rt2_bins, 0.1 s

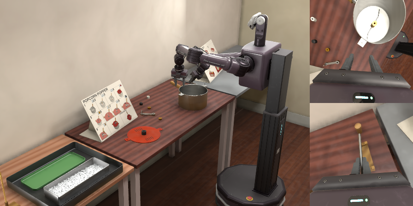R 689 -190 864, 59 1 -81, -17 -98 -13, 8. L 544 196 1001, 5 -16 -99, -95 -31 0, 48. Base. Camera -954 2463 2146, 55 -72 -43, -80 -60 0

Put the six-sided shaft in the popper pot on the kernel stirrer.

0 125 132 133 138 127 118 255 128 128 128 128 128 128 144 128 128 128
